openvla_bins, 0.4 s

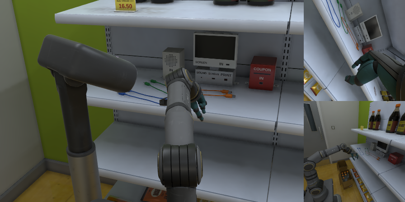R 166 43 1127, 38 82 43, 29 -55 79, 16, tips 13 19 104, 13 59 106, 5 36 63. Base. Camera 593, -4 -91 -42

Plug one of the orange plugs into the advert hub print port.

128 128 128 128 128 128 50 128 128 128 128 128 128 128 128 128 172 128 128
